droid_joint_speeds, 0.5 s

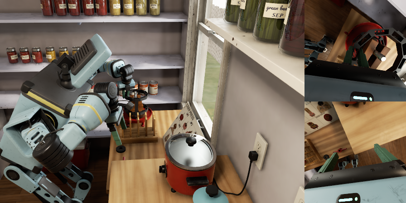R joints 146 53 -81 120 -76 102 -111, 443 -234 370, 26 0 -97, 0 -100 0, 110. L joints 118 89 -78 129 -90 109 157, 339 451 211, -11 20 -97, 88 47 0, 17. Torso joints 340. Base. Camera 638 -1146 1004, -6 89 -46, 100 8 1

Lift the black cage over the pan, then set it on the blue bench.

[0.00, 0.00, 0.00, 0.00, 0.00, 0.00, 0.00, 0.00, 0.10, -0.04, 0.15, -0.04, 0.15, 0.19, 0.01, 0.92, 0.000, 0.000, 0.000, 0.000]
